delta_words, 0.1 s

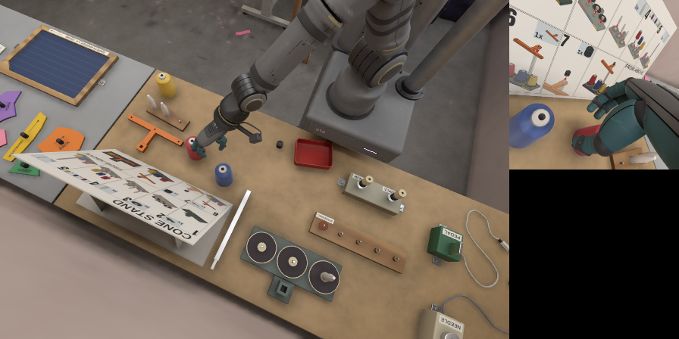R -83 633 295, 0 100 1, -94 1 -35, 36, tips 13 15 104, 18 64 105, 3 63 105. Base. Camera 761, 5 93 36, 100 -5 0

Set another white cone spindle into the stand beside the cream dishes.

R left 37 down 1 away 38 tipnear 1 ccw 5 open 1t500500500i500500500m500500500 B500500500
